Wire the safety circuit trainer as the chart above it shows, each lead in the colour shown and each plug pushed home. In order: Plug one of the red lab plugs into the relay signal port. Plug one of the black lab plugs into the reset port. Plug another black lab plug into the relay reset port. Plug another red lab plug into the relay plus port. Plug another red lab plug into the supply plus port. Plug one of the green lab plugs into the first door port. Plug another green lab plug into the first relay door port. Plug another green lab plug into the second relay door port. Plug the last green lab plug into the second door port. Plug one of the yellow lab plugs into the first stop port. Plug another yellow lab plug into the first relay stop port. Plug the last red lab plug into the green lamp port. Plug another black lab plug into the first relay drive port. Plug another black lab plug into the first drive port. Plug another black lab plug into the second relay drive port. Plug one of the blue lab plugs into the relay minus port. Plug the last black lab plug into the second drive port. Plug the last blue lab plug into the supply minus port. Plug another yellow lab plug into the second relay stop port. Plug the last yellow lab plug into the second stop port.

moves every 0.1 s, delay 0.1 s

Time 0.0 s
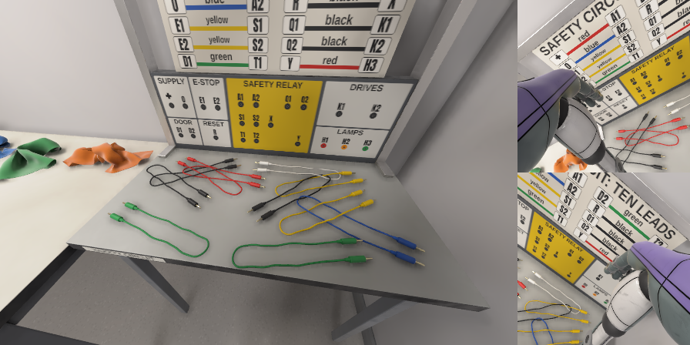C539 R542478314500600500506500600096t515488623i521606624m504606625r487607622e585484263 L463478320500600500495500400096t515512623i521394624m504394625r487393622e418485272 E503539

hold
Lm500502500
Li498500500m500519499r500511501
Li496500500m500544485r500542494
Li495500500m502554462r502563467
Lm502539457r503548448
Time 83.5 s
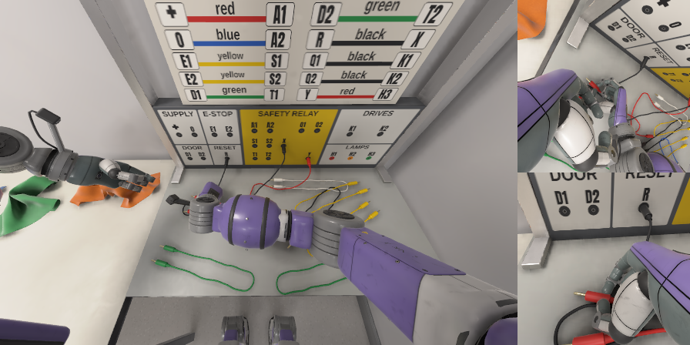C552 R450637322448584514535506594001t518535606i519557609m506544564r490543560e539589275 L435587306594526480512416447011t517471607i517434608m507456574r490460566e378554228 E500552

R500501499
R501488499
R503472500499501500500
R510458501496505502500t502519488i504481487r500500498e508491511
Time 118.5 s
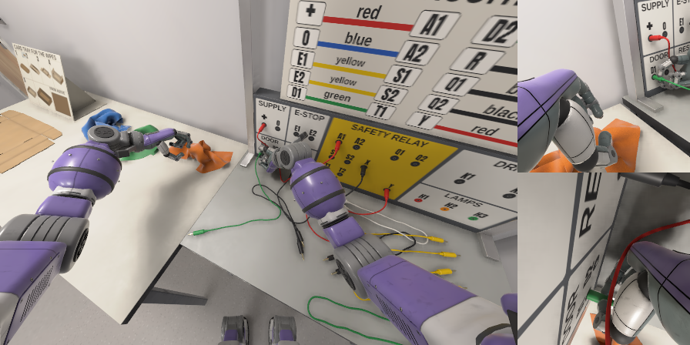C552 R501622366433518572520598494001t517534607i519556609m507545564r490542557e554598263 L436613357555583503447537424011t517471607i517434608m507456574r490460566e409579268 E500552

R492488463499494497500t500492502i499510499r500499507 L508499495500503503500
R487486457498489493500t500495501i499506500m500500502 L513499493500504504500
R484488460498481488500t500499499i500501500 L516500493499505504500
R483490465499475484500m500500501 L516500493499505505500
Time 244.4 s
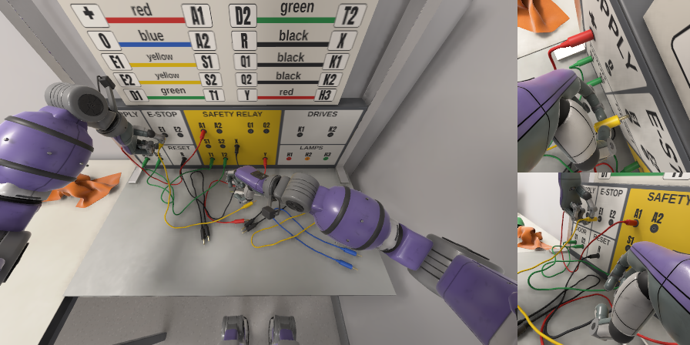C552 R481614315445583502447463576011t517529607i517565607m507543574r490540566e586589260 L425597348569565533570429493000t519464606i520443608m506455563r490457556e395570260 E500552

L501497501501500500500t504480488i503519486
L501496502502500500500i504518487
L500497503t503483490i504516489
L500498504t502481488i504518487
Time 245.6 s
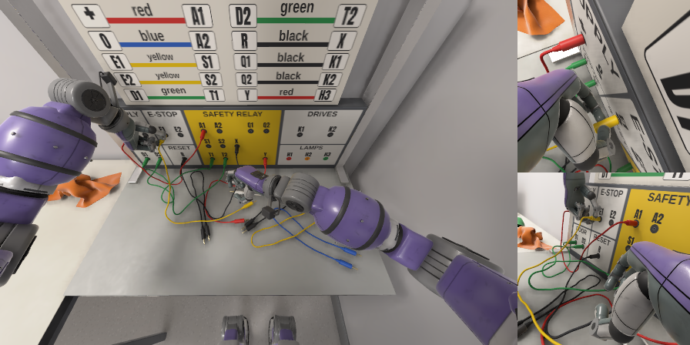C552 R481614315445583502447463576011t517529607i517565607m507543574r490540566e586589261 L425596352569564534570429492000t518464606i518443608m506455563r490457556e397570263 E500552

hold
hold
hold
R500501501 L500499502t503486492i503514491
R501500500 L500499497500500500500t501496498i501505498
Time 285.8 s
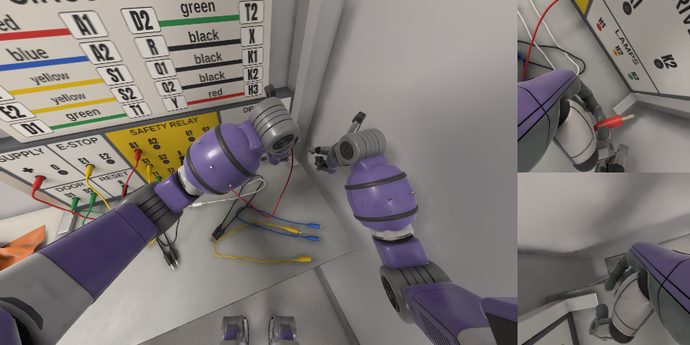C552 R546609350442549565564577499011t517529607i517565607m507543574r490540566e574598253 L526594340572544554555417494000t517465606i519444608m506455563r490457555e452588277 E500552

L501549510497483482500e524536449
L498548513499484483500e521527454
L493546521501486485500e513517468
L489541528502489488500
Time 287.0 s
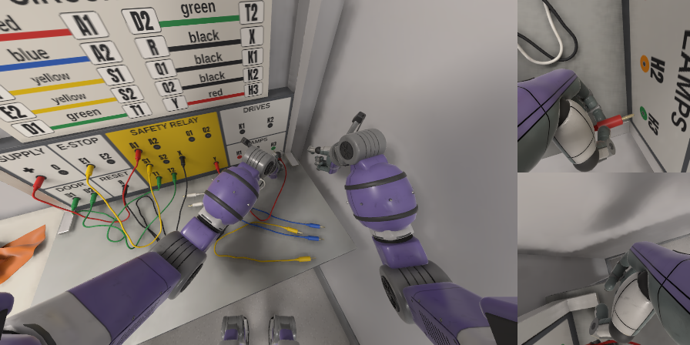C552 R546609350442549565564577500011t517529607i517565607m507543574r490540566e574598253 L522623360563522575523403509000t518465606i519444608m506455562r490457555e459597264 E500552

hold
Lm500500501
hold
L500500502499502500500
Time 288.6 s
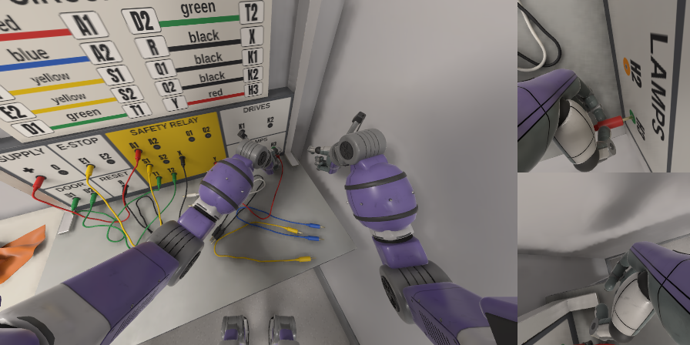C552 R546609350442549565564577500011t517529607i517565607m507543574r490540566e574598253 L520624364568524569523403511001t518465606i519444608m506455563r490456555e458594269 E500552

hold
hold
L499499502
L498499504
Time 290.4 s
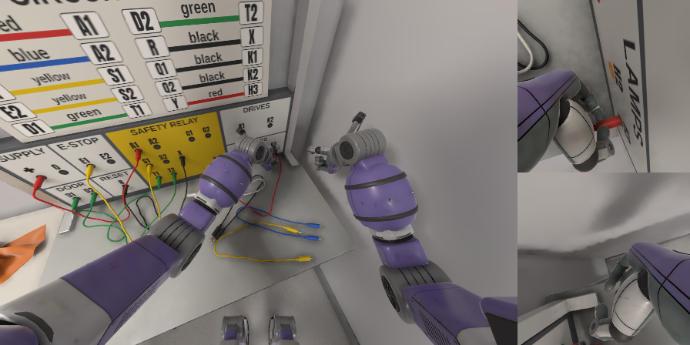C552 R546609350442549565564577500011t517529607i517565607m507543574r490540566e574598254 L519624367568524569523403511001t517465606i519444608m506455563r490457555e458592272 E500552

R498500498500499501500 L496495484t500501500i500499500
R496499494500499502500 L491489470500502500500t499501500e481514481
R491496487501497506500 L482484457501509502500t499502500i500499499e466515477
R487495482501495509500 L475483451501517505500t500507502i499492500m500501504r500502504e455511479
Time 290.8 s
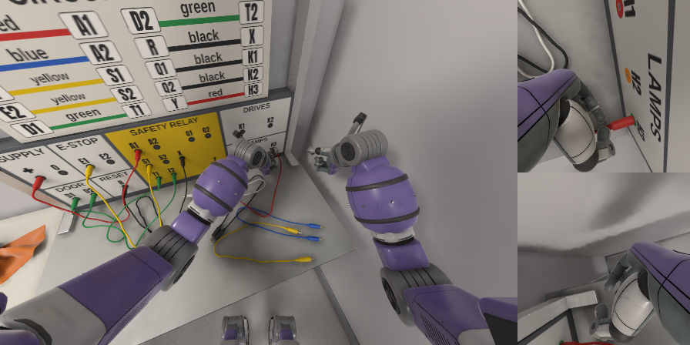C552 R544608347438546563561579501011t517529607i517565607m507543574r490540566e574599251 L515619356571524566524403509002t517466606i519442608m506455563r490457555e450597264 E500552

R485495482501495509500 L473485456502525508500t500506500m500502507r500501505
R485495483501495508500e502504487 L475487464503530510500i499494500m500502508r500501505
R486495483500496507500 L477489469505533510500m500500506r500501506
R487496483500496506500 L477490471506534510500m500500504
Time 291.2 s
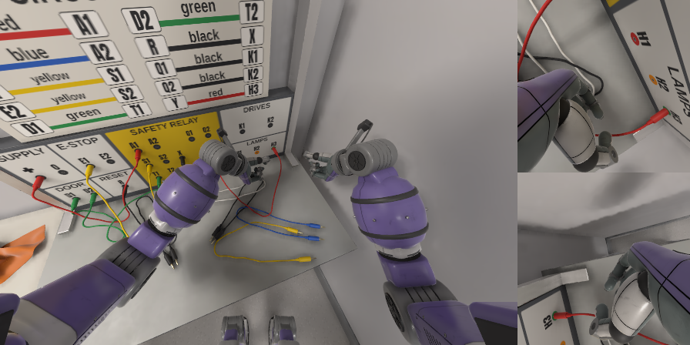C552 R538606339429538559551586506011t517529607i517565607m507543574r490540566e575601245 L505614338587533536538408493011t517472606i517434608m506457571r490459562e431596261 E500552

R487496483500496506500 L477490473508534510500r500501504
R487496484499496506500 L477490475509533509500m500500502
R487496484499497506500 L479492477510532508500
R487496484500497506500 L479491478511533508500
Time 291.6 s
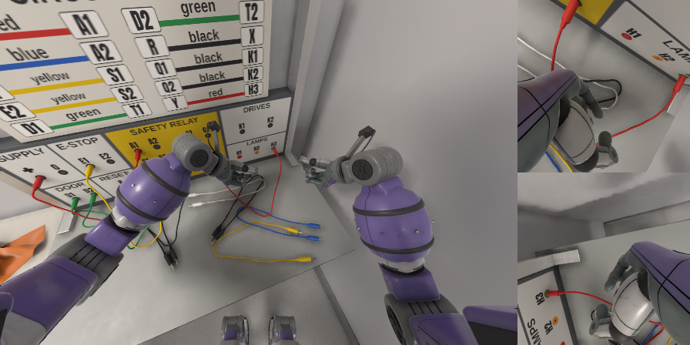C552 R532604332423532555543590508011t517529607i517565607m507543574r490540566e573603240 L495610326590543497539416462012t517472606i517434608m506457574r490460566e416589261 E500552

R488496485500497505500 L479492478512533507500
R488497485499497505500 L480493479513533505500
R488497486499497505500 L481493481514532504500
R489498487499497505500 L482493483515531503500
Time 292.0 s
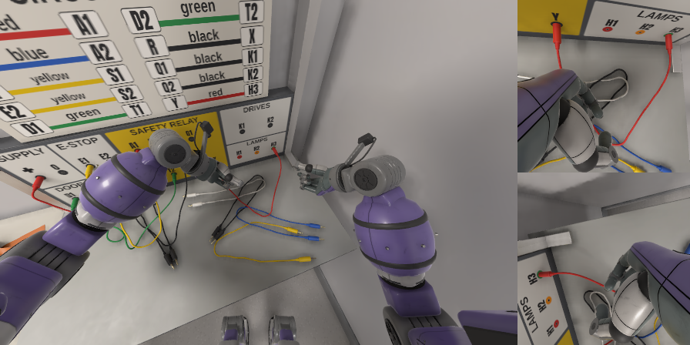C552 R527602326419527552536593508011t517529607i517565607m507543574r490540566e572604236 L488608317579553469523427435012t517472606i517434608m506457574r490460566e408584260 E500552

R489497487499497505500 L483494483515532502500
R490498487499497505500 L484495483515532501500
R490499488499497504500 L485496485516530499500
R491499489499497504500 L485496486516530498500
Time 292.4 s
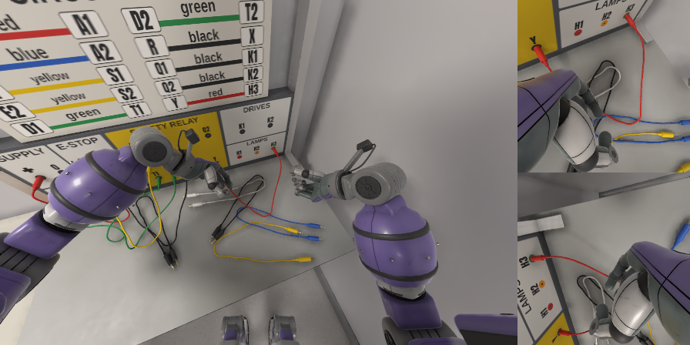C552 R522601320415521549529595509011t517529607i517565607m507543574r490540566e570605232 L480606309558564450490445417012t517472606i517434608m506457574r490460566e400578257 E500552

R491500489499497505500 L486497486516531497500
R492500490499498505500 L487498486516531496500
R493501490499498504500 L489499488517530495500
R493501491499498504500 L489499489517530493500
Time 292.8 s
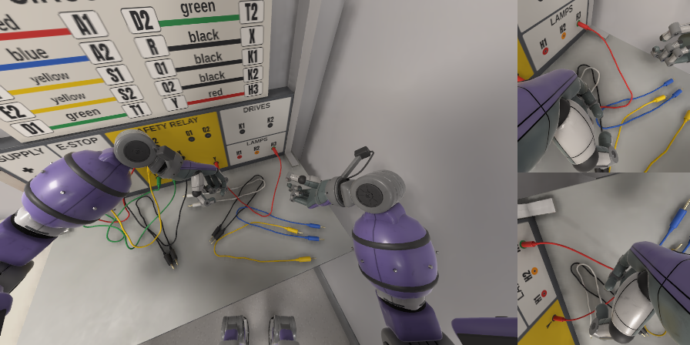C552 R518601315412516545522597508011t517529607i517565607m507543574r490540566e568606228 L472605302536576446445471422012t517472606i517434608m506457574r490460566e394574252 E500552

R493503491499498504500 L489500488516530491500
R493505491499498503500 L489502488515528490500
R493509492499498503500 L489508489513523491500
R494513493 L491512491509515494500
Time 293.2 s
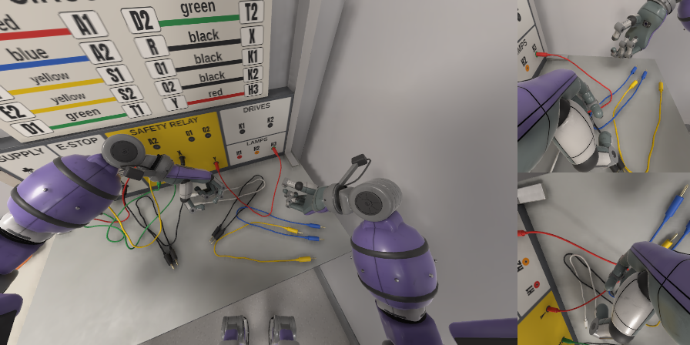C552 R515602311410512543517598507011t517529607i517565607m507543574r490540566e567606224 L468606298526583451417493444012t517472606i517434608m506457574r490460566e393574250 E500552

R497510496499499501500 L495509495504508496500
hold
hold
L500500500500500501500
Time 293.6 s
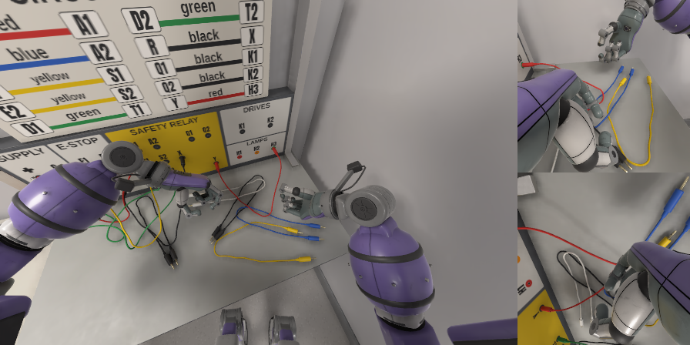C552 R514605310410511541515599506011t517529607i517565607m507543574r490540566e567606221 L466609296526585453412501453012t517472606i517434608m506457574r490460566e392575247 E500552

hold
B500500501
B499505507
B496513517
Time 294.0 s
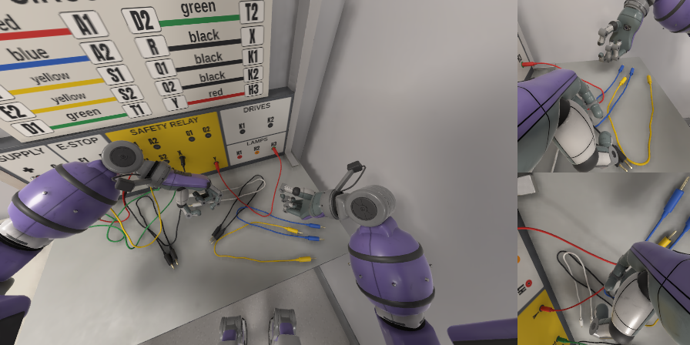C552 R514605310410511541515599506011t517529607i517565607m507543574r490540566e566606221 L466609296525585453412500453012t517472606i517434608m506457574r490460566e392575247 E500552

B494521528
B492526535
B491529538
B491528537
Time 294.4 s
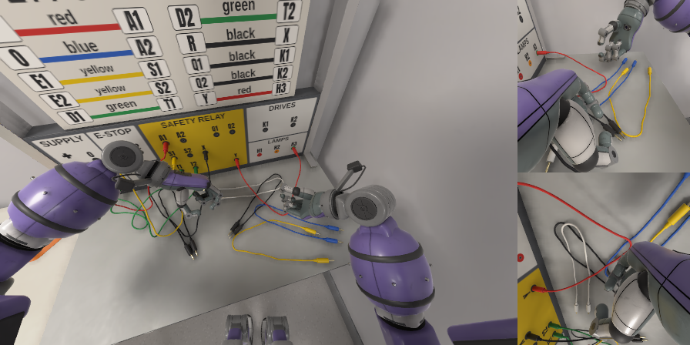C552 R514605310410512541515599506011t517529607i517565607m507543574r490540566e567606221 L466609296525585453412500453012t517472606i517434608m506457574r490460566e392575247 E500552

B493523532
B495516523
B498508511
hold
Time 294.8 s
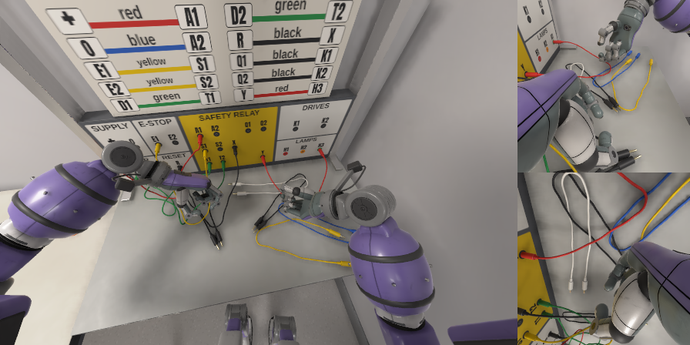C552 R515605310410512541516599506011t517529607i517565607m507543574r490540566e567606222 L466609296525585453412500453012t517472606i517434608m506457574r490460566e393575247 E500552

hold
hold
hold
hold
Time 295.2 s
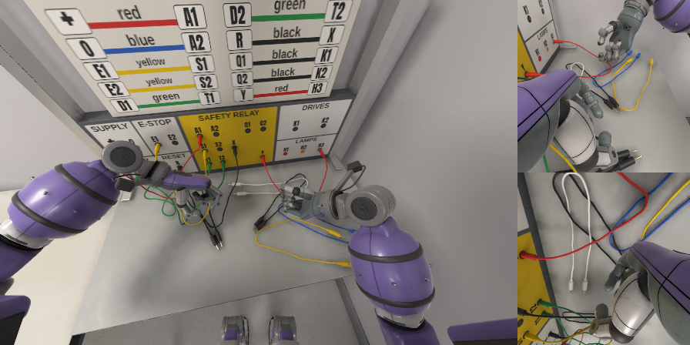C552 R514605310410511541515599506011t517529607i517565607m507543574r490540566e567606221 L466609296525585453412500453012t517472606i517434608m506457574r490460566e392575247 E500552

hold
hold
Lt500505500i500496499
L501502500t499510501i499490499
L503505499502500499500t498512504i498486504
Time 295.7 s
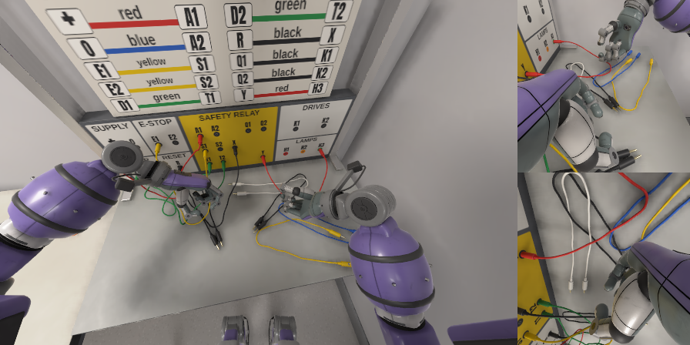C552 R514605310410511541515599506011t517529607i517565607m507543574r490540566e567606221 L466609296525585453412500453019t517477606i517429608m506457574r490460566e392575247 E500552

L505508499503500498500t497515512i498484513
L508513498504499498500t499514515i499488516
L511517498505499498500t502512512
L512518497505499497500t501507506i500496504
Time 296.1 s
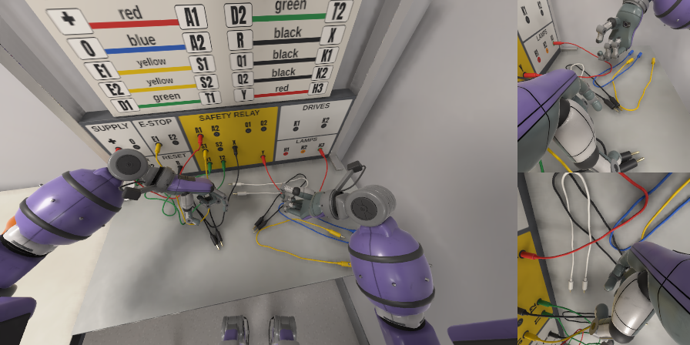C552 R514605310410512541515599506011t517529607i517565607m507543574r490540566e567606221 L469613295527586457412504452044t515494621i515412623m506457574r490460566e393576245 E500552

L512518497505499497500t502503502i500497501
L512518498505499498500t501501501
L511518498505499498500
L509515498505499498500t498500500
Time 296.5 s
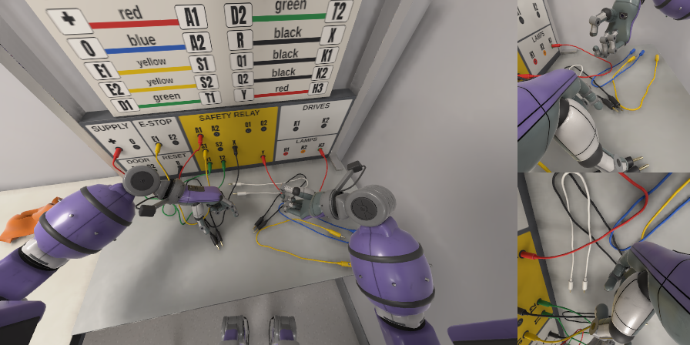C552 R514605310410512541515599506011t517529607i517565607m507543574r490540566e567606221 L474621295531588464413511452051t517498625i515408625m506457574r490460566e396581242 E500552

L507510499504499498500
L504505499
L501503500
L500501500501500500500
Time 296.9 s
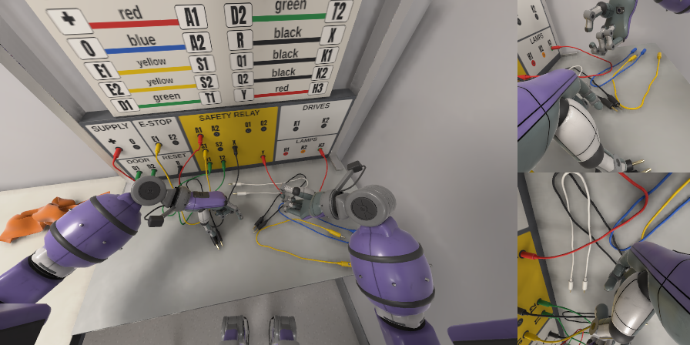C552 R514605310410511541515599506011t517529607i517565607m507543574r490540566e567606221 L477625294534589468414515451051t515498624i515408625m506457574r490460566e397583239 E500552

hold
L500500500
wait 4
L501500500
hold
hold
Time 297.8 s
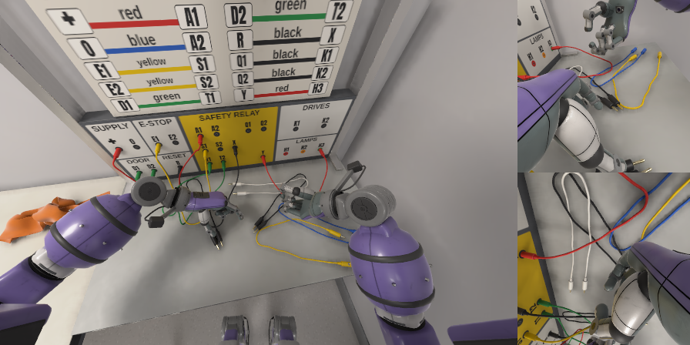C552 R514605310410511541515599506011t517529607i517565607m507543574r490540566e567606221 L477625294534589469414516451051t515498624i515408625m506457574r490460566e397584239 E500552

hold
L500505500
L500510500
L500513500
L500512500
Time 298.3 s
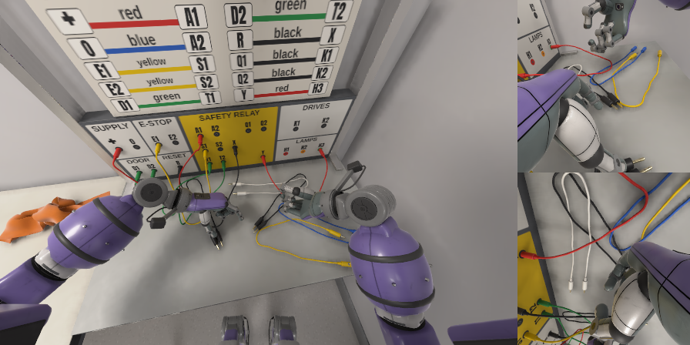C552 R514605310410512541515599506011t517529607i517565607m507543574r490540566e567606221 L477627294534589469414516451051t515498624i515408625m506457574r490460566e398584239 E500552

L498510499
L496508498
L493505496
L490502494
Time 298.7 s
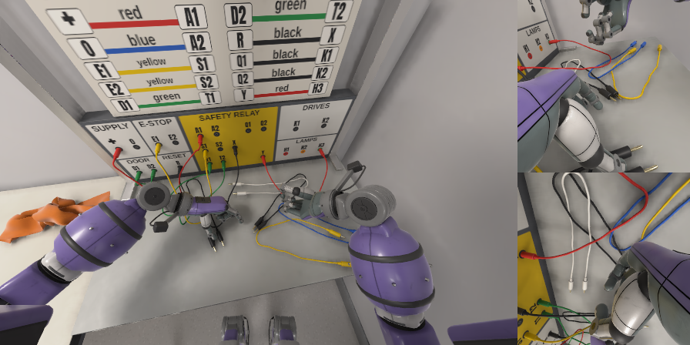C552 R514605310410511541515599506011t517529607i517565607m507543574r490540566e567606221 L476632294534589469414516451050t516498624i515408625m506457574r490460566e398585238 E500552

L489502493
L489501494
L491497495t498504499
L495493497
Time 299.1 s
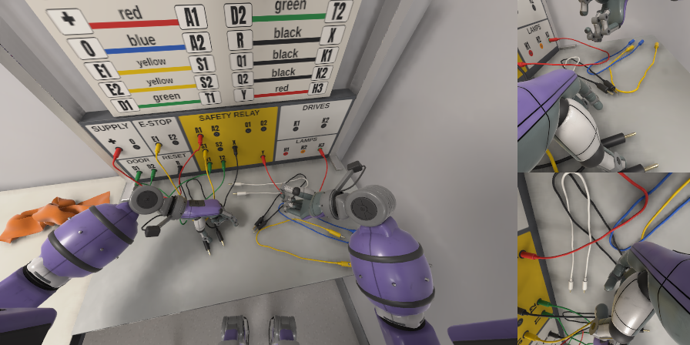C552 R514605310410511541515599506011t517529607i517565607m507543574r490540566e567606221 L472632292533589469414515451048t517496625i515408625m506457574r490460566e396583235 E500552

L498489499t499502500
L500488500t500500501
L500489500
L500492500t500499500
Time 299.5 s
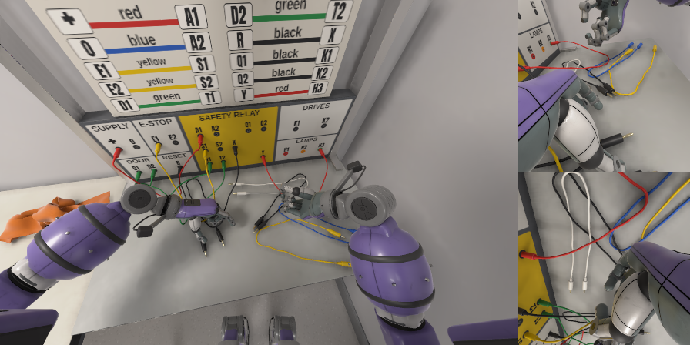C552 R514605310410511541515599506011t517529607i517565607m507543574r490540566e567606221 L471628291534589469414516451052t515499625i515408625m506457574r490460566e394581235 E500552

L500495500
hold
hold
hold
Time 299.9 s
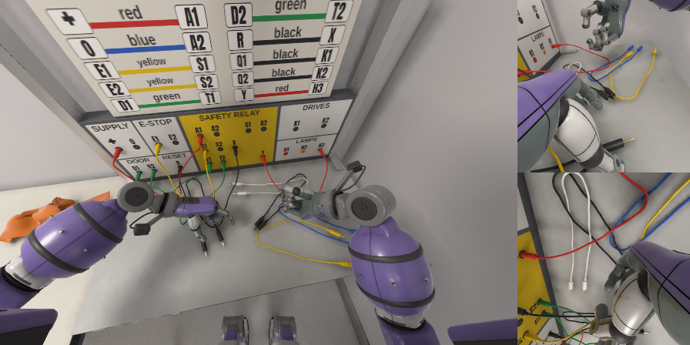C552 R514605310410511541515599506011t517529607i517565607m507543574r490540566e567606221 L471626291534589469414516451051t515498624i515408625m506457574r490460566e393580235 E500552

L500500501499500500500t500497498i500507492
L500501502499500501500t501492493i501512484
L499502503498500501500t501488484i501511484
L497502503497500502500t501490485i501510491
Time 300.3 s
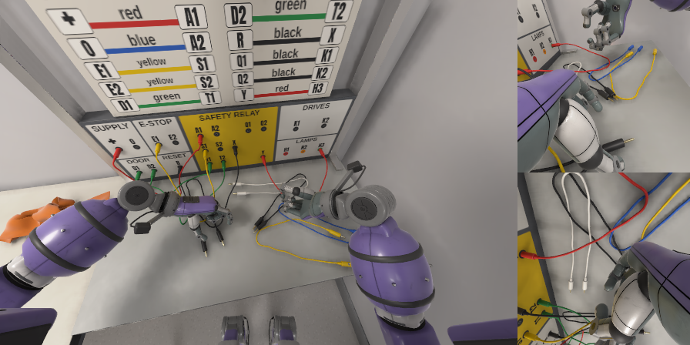C552 R514605310410511541515599506011t517529607i517565607m507543574r490540566e567606221 L471626291533589468414514451038t516491620i516420613m506457574r490460566e394580236 E500552

L496502504496500502500t500491490i501510498
L496502504496501502500t501489496i501510499
L497503504496501502500t501490499i501505500
L497503504496500502500t500497499i500502499
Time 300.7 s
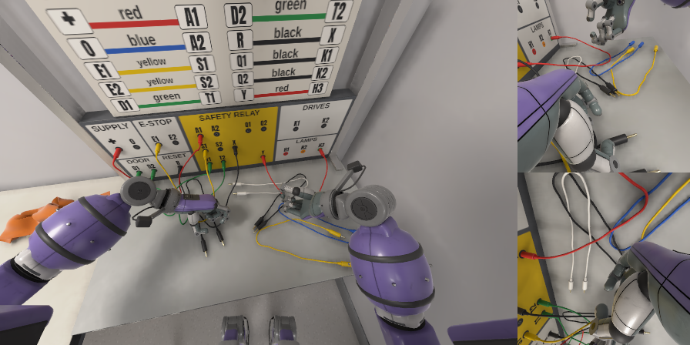C552 R514605310410512541515599506011t517529607i517565607m507543574r490540566e567606221 L469627293530588463413509451018t517478607i517432608m506457574r490460566e395581239 E500552

L497503504496500502500t500496498i501507497m500500498r500500498
L497502505496500502500t500502500i500502500m500499500r501500500
L497502505496500502500t501498501m500500501r500500501
L497502504496500502500t500497500i500503500m500500501r500500501
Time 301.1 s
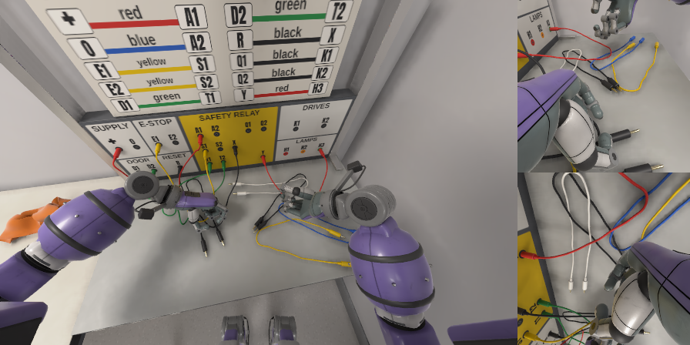C552 R514605310410512541515599506011t517529607i517565607m507543574r490540566e567606221 L468628294528586458413504451013t517474605i518436606m506457573r490460565e396581241 E500552

L497502502497500502500t501489496i502510495m500500497r500500497
L498501502498500501500t500499500i500499500m500499500r500499500
Li499495502m500500501r500500501
hold
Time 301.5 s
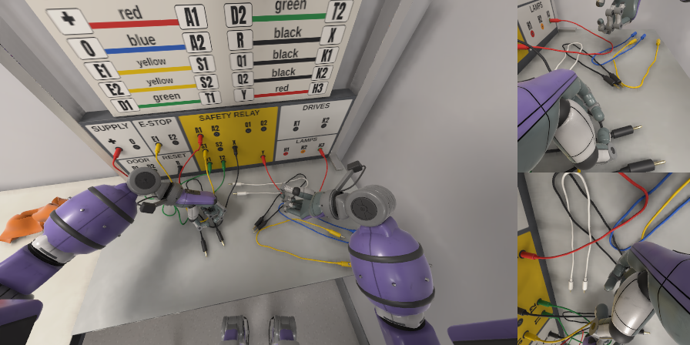C552 R514605310410512541515599506011t517529607i517565607m507543574r490540566e567606221 L466629295526585454413500451004t518468604i519441605m506456572r490460564e397581244 E500552

hold
hold
L504505495503500502500
L508510490506499503500
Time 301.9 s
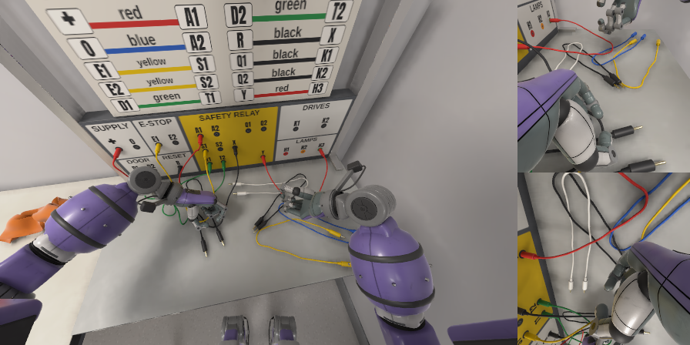C552 R514605310410511541515599506011t517529607i517565607m507543574r490540566e567606221 L467629295526585454413500451011t517472606i517435608m506456574r490460566e397581244 E500552

L509515489506499503500
L507518490
L505517494501500501500
L502514497
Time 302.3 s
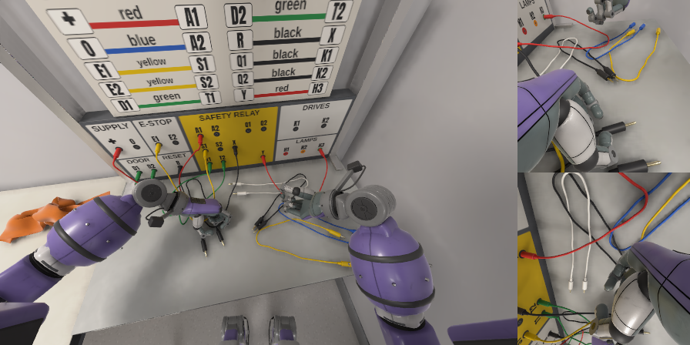C552 R514605310410511541515599506011t517529607i517565607m507543574r490540566e567606221 L470635292523589460413500450011t517472606i517435608m506456574r490460566e397583240 E500552

L501508499
hold
hold
hold
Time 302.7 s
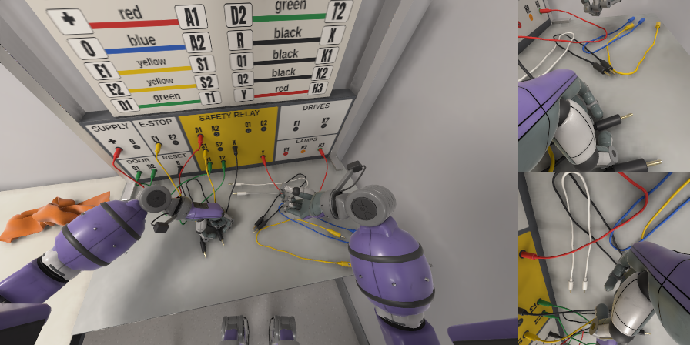C552 R514605310410511541515599506011t517529607i517565607m507543574r490540566e567606221 L470638291523589460413500450011t518472606i517435608m506456574r490460566e398584239 E500552

Lt500495500i501505500
hold
Li501505500
Li500505500
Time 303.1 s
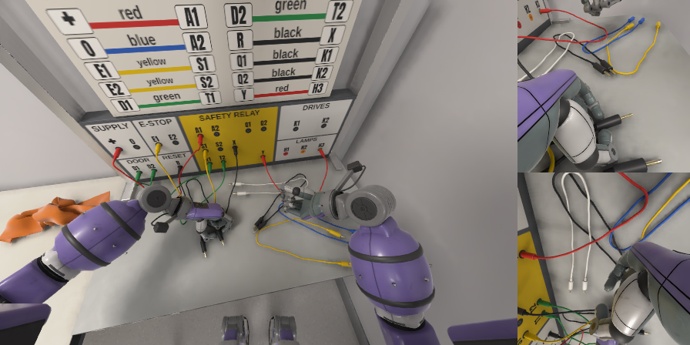C552 R514605310410512541515599506011t517529607i517565607m507543574r490540566e567606221 L470638291523589460413500450005t518468606i518439608m506457574r490460566e398584239 E500552

Li500505500
Lt500498500i499500500
Lt500496498i501505498r500500499
Lt501488494i502512493m500500497r500500497
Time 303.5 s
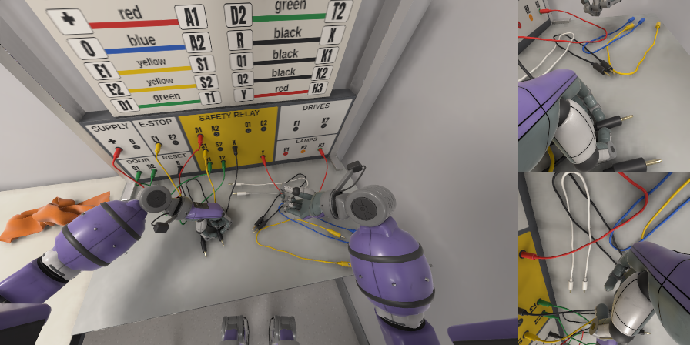C552 R514605310410511541515599506011t517529607i517565607m507543574r490540566e567606221 L470638291523589460413500450003t518467606i518442608m506457574r490460566e398584239 E500552

L499501499500500500500t502482489i504518488
Lt501486493i503514492m500500497r500500497
Lt501491496i502510495m500500497r500500497
Lt501492496i502509496m500500497r500500497
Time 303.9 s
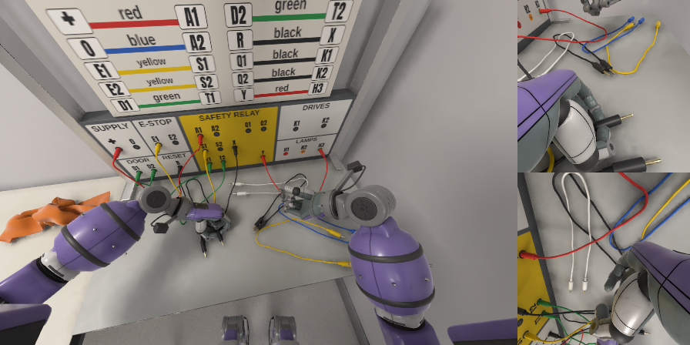C552 R514605310410511541515599506011t517529607i517565607m507543574r490540566e567606221 L470638291523589460413500450000t518465605i519444607m506456571r490460562e398584239 E500552

Lt501491495i502510495m500500497r500500497
Lt501491496m500500497r500499497
Li501510495m500500497r500499497
L505494498m500500497
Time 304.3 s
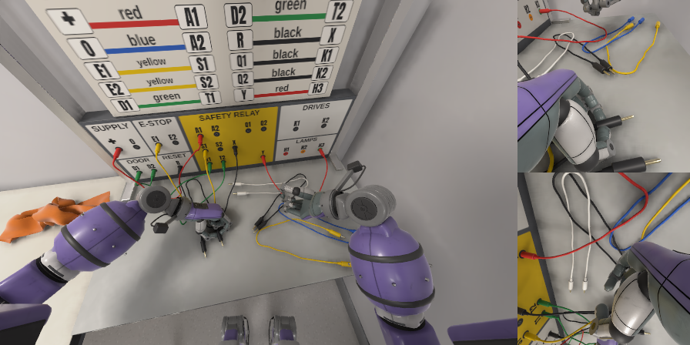C552 R514605310410511541515599506011t517529607i517565607m507543574r490540566e567606221 L470638291523589460413500450000t518465605i519443607m506456567r490459558e398584239 E500552

R500500501 L512484495499499500500t501489495i502511494m500500497r500499499
R500499504 L517473491497495503500t501490495i502511494m500499498r500499499
R500498508500499501500 L520465488495489506500r500499499
R499497509 L519463487492483509500t501487494i502513493m500499499r500499499
